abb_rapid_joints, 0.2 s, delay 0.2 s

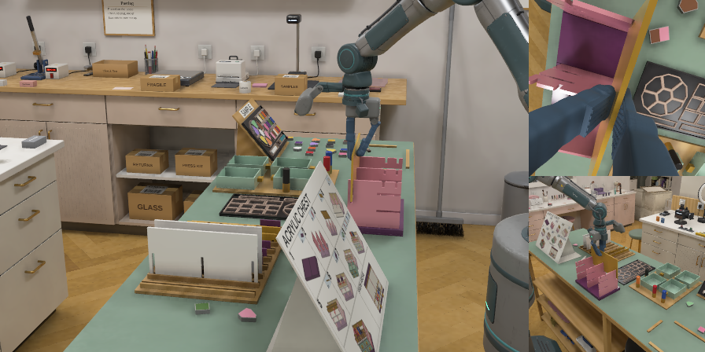R joints 32 32 94 0 53 52, 522 -301 1039, 0 1 -100, 99 12 0, 4. Torso joints 235. Base. Camera 203 1395 1522, 30 -91 -30, -95 -31 -1
MoveAbsJ [31.6,32.4,94.4,0.2,53.4,51.7], vmax, fine, tool0;
g_MoveTo 4.3;
Set_torso [234.6];
Set_base [0.0,0.0,0.0];

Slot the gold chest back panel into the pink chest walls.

MoveAbsJ [31.5,35.0,96.0,0.1,49.1,51.7], vmax, fine, tool0;
g_MoveTo 0.0;
Set_base [-0.1,0.2,0.0];
